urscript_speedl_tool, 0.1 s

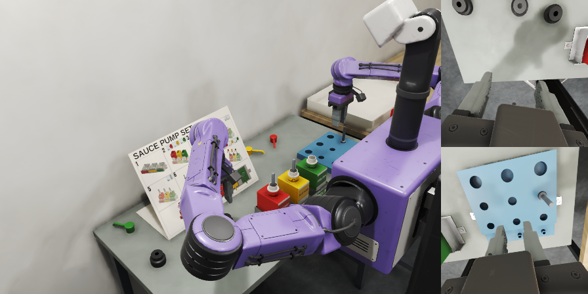R 397 773 1330, -1 100 -1, 73 1 68, 28. L -60 705 820, 0 100 0, 87 0 48, 68. Base. Camera 925, -4 54 84, 100 7 0

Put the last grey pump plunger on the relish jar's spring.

speedl(in_tool([0.029, 0.160, 0.071, 0.00, 0.00, 0.00]), a=5) # right
rq_move(179) # right
speedl(in_tool([0.000, 0.000, 0.000, 0.00, 0.00, 0.00]), a=5) # left
rq_move(71) # left
set_base([0.000, 0.000, 0.00])
